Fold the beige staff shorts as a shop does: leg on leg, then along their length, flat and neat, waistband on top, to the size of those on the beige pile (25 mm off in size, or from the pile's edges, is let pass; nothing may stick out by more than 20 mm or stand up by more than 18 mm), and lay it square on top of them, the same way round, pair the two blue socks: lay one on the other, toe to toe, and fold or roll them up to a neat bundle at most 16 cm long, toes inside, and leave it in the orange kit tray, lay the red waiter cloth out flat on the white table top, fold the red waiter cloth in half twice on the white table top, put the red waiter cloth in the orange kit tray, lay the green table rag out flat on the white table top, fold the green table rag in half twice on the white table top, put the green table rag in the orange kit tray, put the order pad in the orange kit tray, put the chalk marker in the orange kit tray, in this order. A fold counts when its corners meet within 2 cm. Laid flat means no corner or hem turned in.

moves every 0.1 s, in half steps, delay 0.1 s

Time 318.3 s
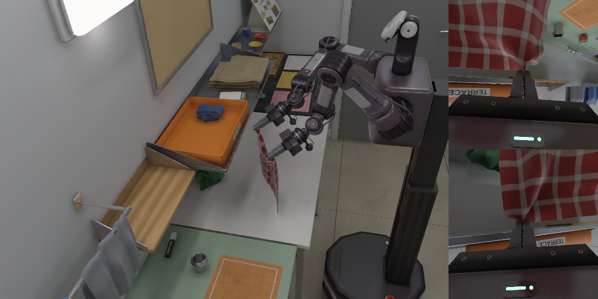C537 R512750619415550483520500402002e609696697 L522750566415550483519500402002e577648547

hold
hold
hold
hold
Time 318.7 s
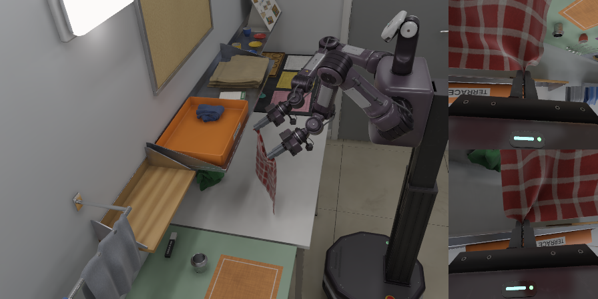C537 R512750619415550483520500402002e609696697 L522750566415550483519500402002e577648547

hold
hold
hold
hold
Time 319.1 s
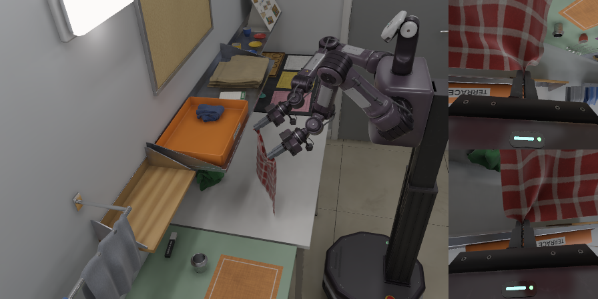C537 R512750619415550483520500402002e609696697 L522750566415550483519500402002e577648547

hold
hold
hold
hold
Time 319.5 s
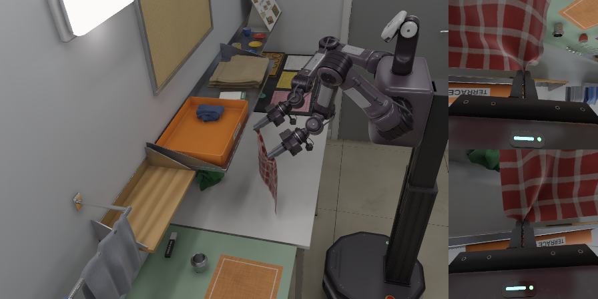C537 R512750619415550483520500402002e609696697 L522750566415550483519500402002e577648547

hold
hold
hold
hold
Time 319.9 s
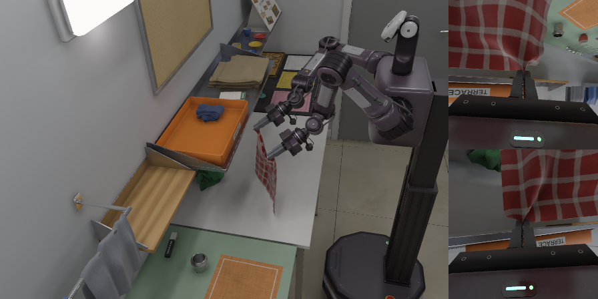C537 R512750619415550483520500402002e609696697 L522750566415550483519500402002e577648547

hold
hold
hold
hold
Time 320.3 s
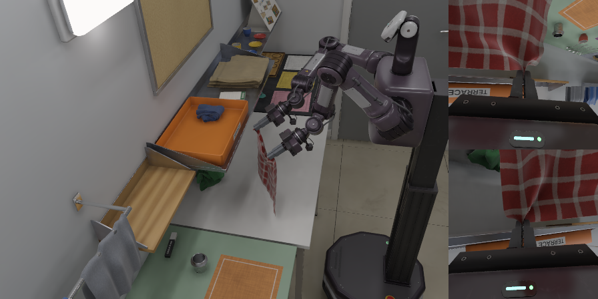C537 R512750619415550483520500402002e609696697 L522750566415550483519500402002e577648547

hold
hold
hold
hold
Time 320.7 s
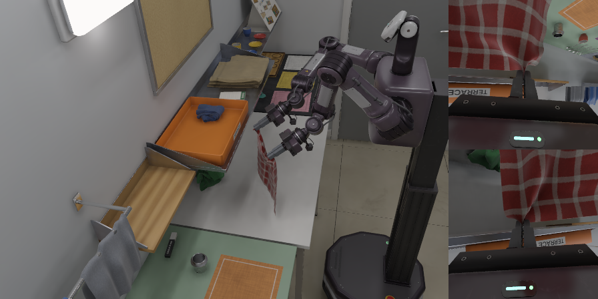C537 R512750619415550483520500402002e609696697 L522750566415550483519500402002e577648547

hold
hold
hold
hold
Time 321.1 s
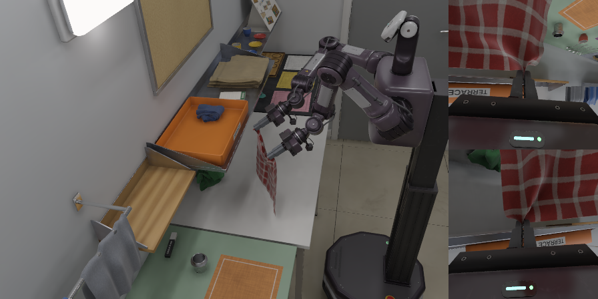C537 R512750619415550483520500402002e609696697 L522750566415550483519500402002e577648547

hold
hold
hold
R499504497 L499504497
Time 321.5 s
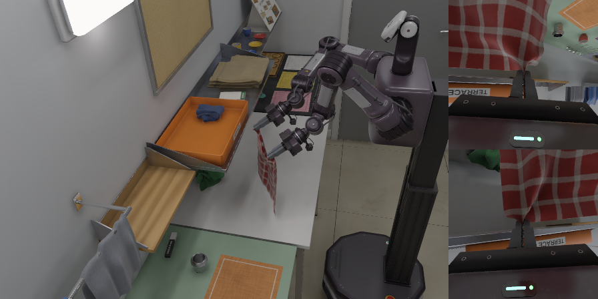C537 R512750619415550483520500402002e609696697 L522750566415550483519500402002e577648547

R495510497 L498510496e482516491
R498518499501500498500 L498520499499500497500e476522492
R504524500502500497500 L504526500500500496500e478522501
R524526503501500494500 L524526503501500494500e486516503
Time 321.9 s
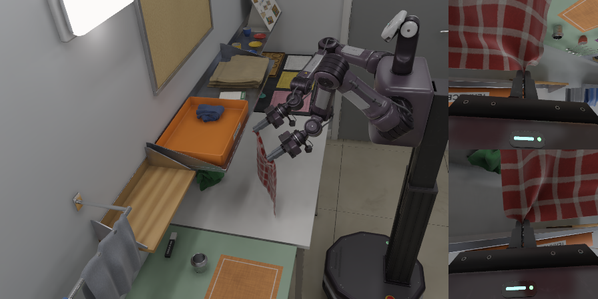C537 R511754619416551483520500402002e608697696 L521754566416551483520500402002e575651546

R542524507502502489500 L542522507504502490500e494510506
R549520509503502488500 L549520509502502489500e497506505
R547518508502500489500 L549520509502500489500
R541524509502500489500 L542524507503498488500
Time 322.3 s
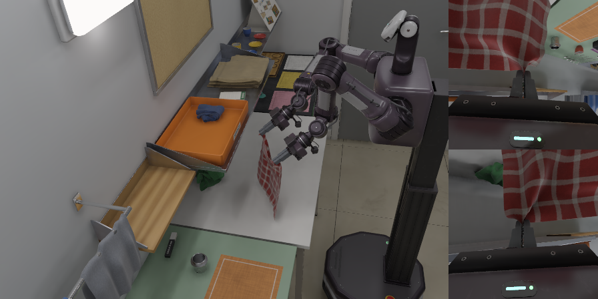C537 R519759620420557484519500402002e610697698 L529759567419557484519500402002e573653548

R538530507503500488500 L538530507503500488500
R536534506503500488500 L536534506502500489500
R535534505502500489500 L536534506502500489500
R536534506502500489500e503502502 L538534507502500489500
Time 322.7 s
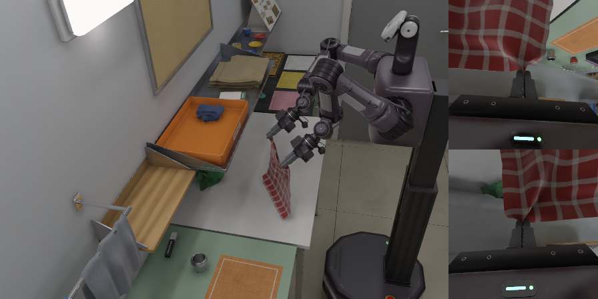C537 R527766622425564485520500402002e612699700 L537766569425564485519500402002e571656551

R536534506502500489500 L538534507502500489500
R536534506502500489500 L536536506502500489500
R536536506502500489500 L536536506503502488500
R536534506502500489500 L536534506503502488500
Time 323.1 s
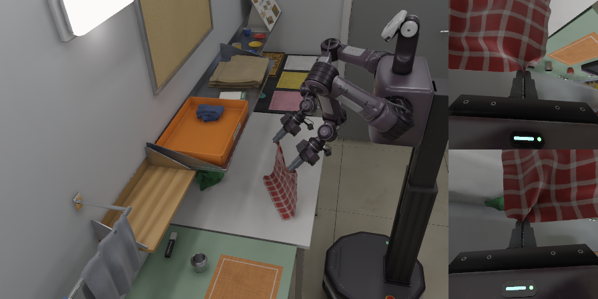C537 R535774624430570486520500402002e613700701 L545774571430570486519500402002e569661554

R536532506502502489500 L536532506502500489500
R536532506502502489500 L538532507504500490500
R536532506504500490500 L536532506504500490500
R536534506505500489500 L537534504502500489500e495522516
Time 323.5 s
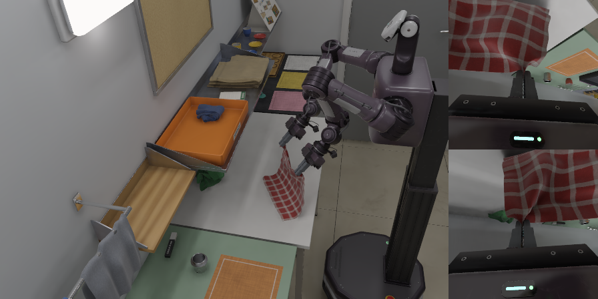C537 R543781625436576487519500402002e614702702 L553781572436576488519500402002e567666557

R535534505502500489500 L536534506502500489500
R531530503501500491500 L532530506501500491500
R528524503503500492500 L528526503503500492500
R520516503501500494500 L521518501501500494500
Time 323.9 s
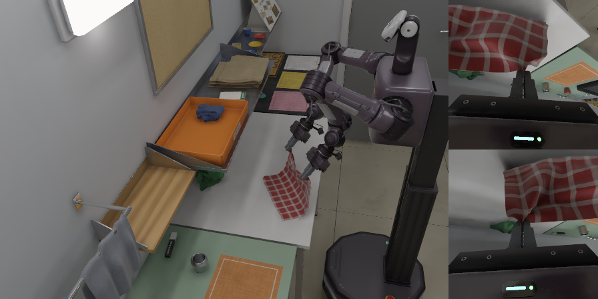C537 R550789627442581489519500402002e615705702 L560789574442581488519500402002e566671561

R512510500500500496500 L513510498
L507504500501500498500
R503500499
hold
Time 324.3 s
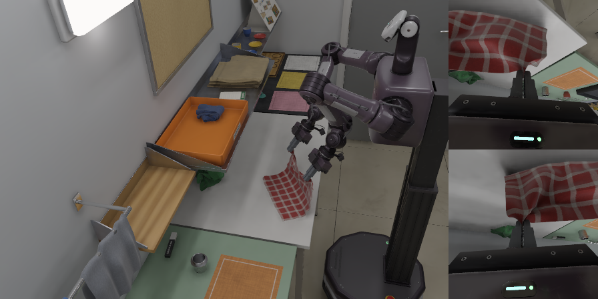C537 R552791627444582489519500402002e615706702 L562791574444582489520500402002e565673562

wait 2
R506504499 L506504499
R508510498 L508510498
R513518498501500498500 L510518499501502498500
R511528497e493506493 L511528497
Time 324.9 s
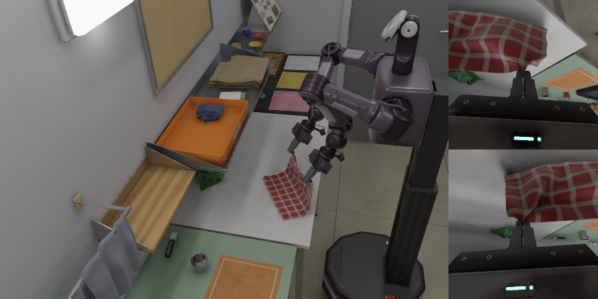C537 R552792627444582489519500402002e615706702 L562792574444582489520500402002e565674563

R500536496500500496500e487510490 L503536495500500496500
R488538493 L495540492500498496500e481536481
R481538488501498498500 L485538493502498497500e475544461
R477536491501498498500 L479536492e474544451
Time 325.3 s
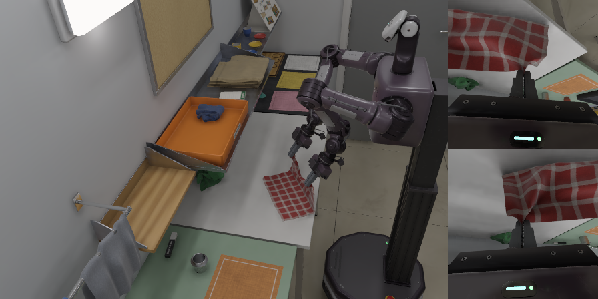C537 R552799627446584489520500402002e613709700 L563800574446584489520500402002e562681562

R473532490 L474532489501500498500e479538447
R471530489501500498500 L471530489e481538443
R468528492 L470530491501498498500e484538443
R466526491500498500500 L469528493e488534443
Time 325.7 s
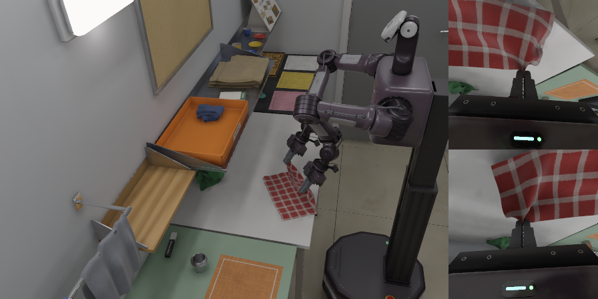C537 R546808625448585489521500402002e609713695 L557807572448584489520500402002e557690551

R468530492 L469530493e492534448
R469528493499500497500 L469530493501500498500e495532447
R469530493 L471530494e499532452
R469530493501500498500 L471530494501500498500e501532456
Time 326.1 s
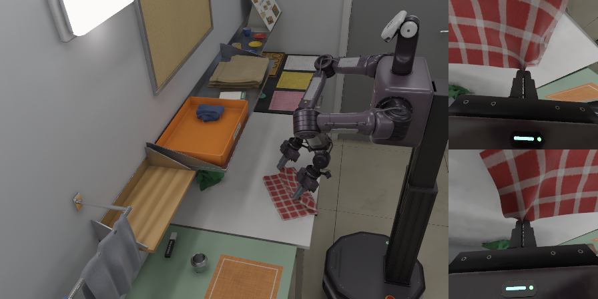C537 R538814623449585489521500402002e605716690 L549814570449585488522500402002e555698540

R471530494502498497500 L474530493502500497500e502530454
R471530494 L473530495502500497500e502528459
R471530494499500497500 L471530494e505528470
R471530494 L471528494501500498500e508530472
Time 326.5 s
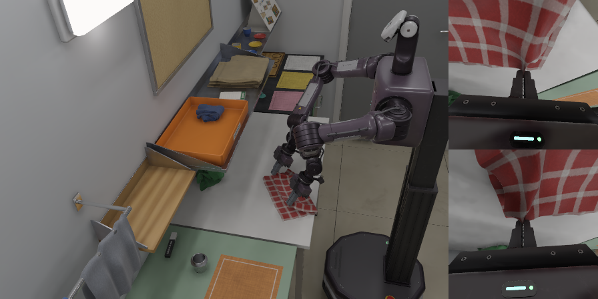C537 R531821621451586489522500403002e601720683 L542822569451586489522500402002e555705530

R473524495 L473524495e508530472
R477518495 L475520494e506524475
R486514496 L484514495e506520483
R491506499 L491506499e505514489
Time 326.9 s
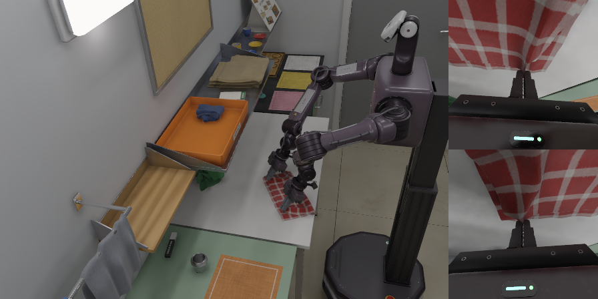C537 R524828620452587489522500403002e599724676 L536828567452587489522500402002e557711524

R497502501 Le503510495
hold
L503498502
hold
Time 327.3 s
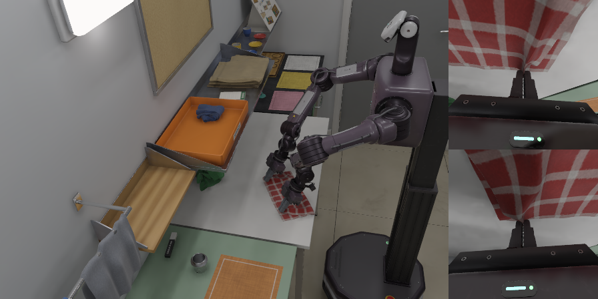C537 R523829620452587489522500403002e598725675 L534829567451587489522500402002e558713522

hold
hold
R496500500500502500500 L497502498
R491504499 L492504497500498500500e505514496
R492508497 L492508497e506520490
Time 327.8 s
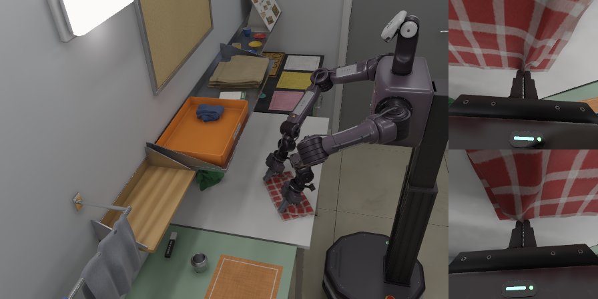C537 R522829620452587489522500402002e598725674 L533829567452587489522500402002e558713522

R495508497 L493508496500498500500e505516491
R497508501 L497508498e506516494
R500506500 L502506501e505516496
R502504501 L503504502
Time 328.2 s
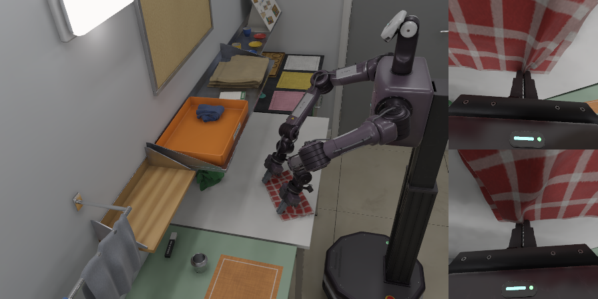C537 R520831619452587489521500402002e598727672 L532831566452587488524500403002e559716520

hold
hold
R502500501500500500512 L502502501500500500512
hold
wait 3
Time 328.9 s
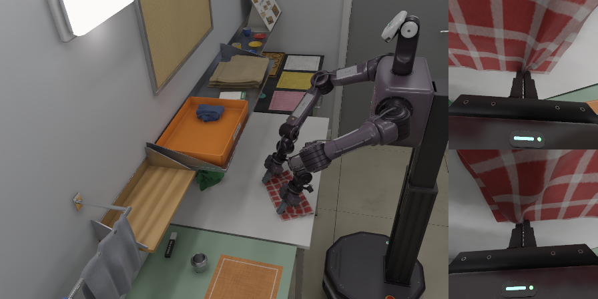C537 R520831619451587489521500402002e598727672 L532831566451587488524500403002e559717519

hold
R502500501500500500514 L504502498500500500514
R501500506 L506502494
R500500512500500500514 L507502488500500500515e507508485
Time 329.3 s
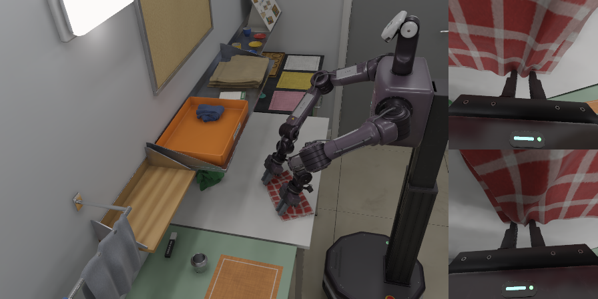C537 R520831620451587489521500402028e598727672 L532831566451587488524500403027e559717519

R499500516 L508502484
R500500514 L506502483
R498500518 L506502483
R498500518 L508502484e507506481
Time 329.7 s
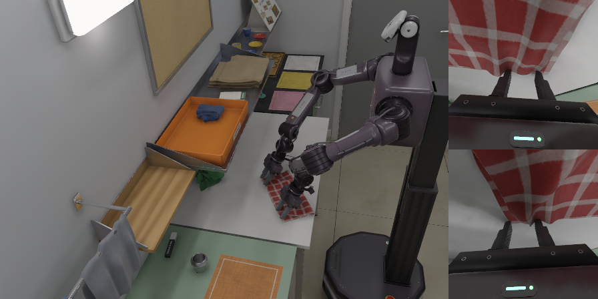C537 R520831622451587489521500402042e598727673 L533831564451587488524501403042e560718516

R500500512 L506502490498500499497
R501500506 L503502495498500499496
L502502497498500499509
hold
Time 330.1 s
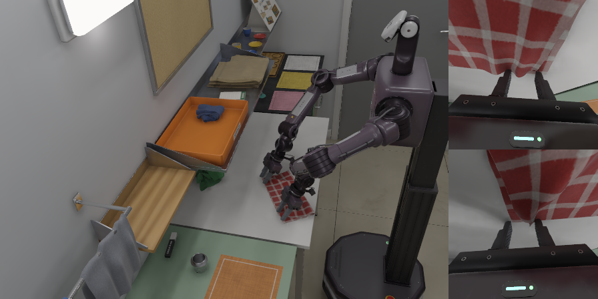C537 R519831624451587489521499402042e599727674 L533831562451587489524501403042e561718513

hold
L503502499
hold
hold
R501490503 L503492499
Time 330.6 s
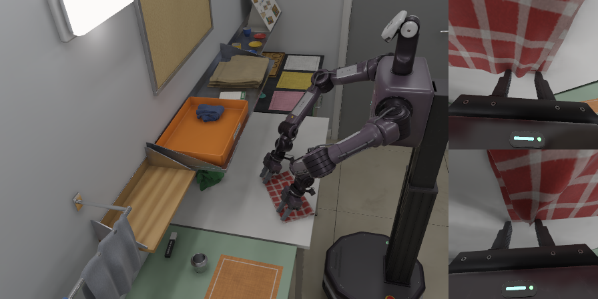C537 R519831624451587489521499402042e599727674 L533831562451587488524500403042e561718513

R503480502 L503482499
R504474500500504500500 L502476501
R509472501500510500503 L503474499501500498503
R515470502499520497500 L503472499500502496500
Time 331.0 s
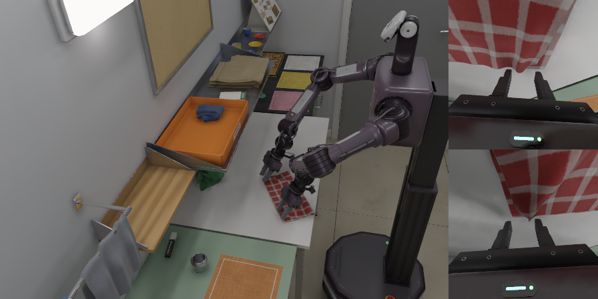C537 R520828624451587490519500402042e599725676 L533828562452587488524500403042e561717512

R521470501496530495506 L503474502501502494505
R523480500497534493500 L501480503501500494500
R523490500497534493500 L502490501501500494508
R523492500496536495500 L502494504501500494500
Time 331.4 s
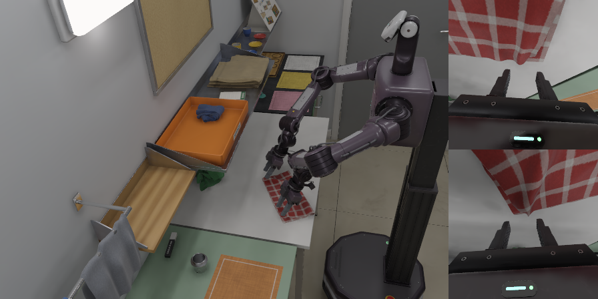C537 R524823624454589499497497400048e599724677 L533823562456589490523500403050e562714509

R523494500496536495504 L502494504501500494500
R523494500497534493500 L502494504501500494500
R523492500497534493500 L501494503501500494504
R523492500497534493500 L502494504501500494500
